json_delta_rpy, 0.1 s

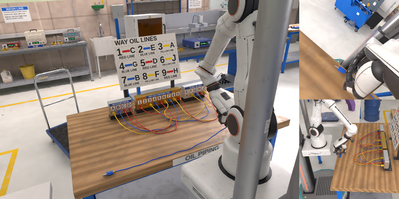R 288 -173 41, 0 -4 -100, -100 -7 0, 0, tips 25 57 154, 26 75 157, 10 64 90, -14 60 80, -31 59 73. Base. Camera -306 532 590, 82 -41 -41, -47 -88 -6

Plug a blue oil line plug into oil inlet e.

{"arm": {"position": {"x": 14.7, "y": -2.7, "z": 4.1}, "rotation": {"roll": 0.1, "pitch": 0.4, "yaw": 4.1}, "thumb": {"thumb_x": -0.2, "thumb_y": 0.9, "thumb_z": -0.6}}}
